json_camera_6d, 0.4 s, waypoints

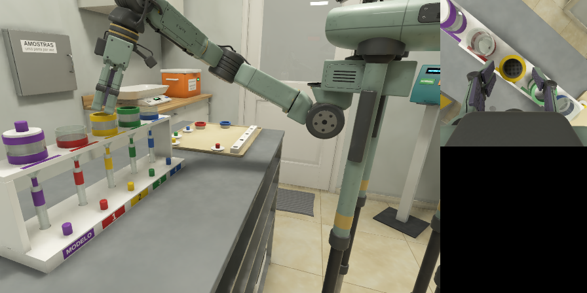R -271 -104 606, -34 92 19, -31 -31 90, 72. Base. Camera 343, 2 -95 -32
{"arm": {"position": [-0.271, -0.104, 0.606], "rotation": [-0.887, -0.247, -0.391, -0.312, -0.306, 0.900], "gripper": 0.072}, "base": [0.000, 0.000, 0.000]}

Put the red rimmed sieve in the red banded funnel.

{"arm": {"position": [-0.248, -0.153, 0.670], "rotation": [-0.903, -0.286, -0.321, -0.228, -0.315, 0.921], "gripper": 0.072}, "base": [0.000, 0.000, 0.000]}
